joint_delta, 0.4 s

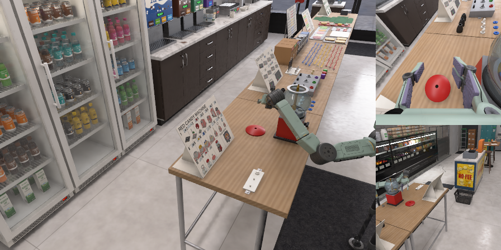R joints -49 87 51 79 72 80 43, 857 -15 206, 37 -73 -58, -93 -34 -17, 65. Torso joints 568. Base. Camera 502 1503 998, 43 -73 -53, -87 -50 -3

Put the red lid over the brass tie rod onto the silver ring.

R482428555526523502531500 B500500500
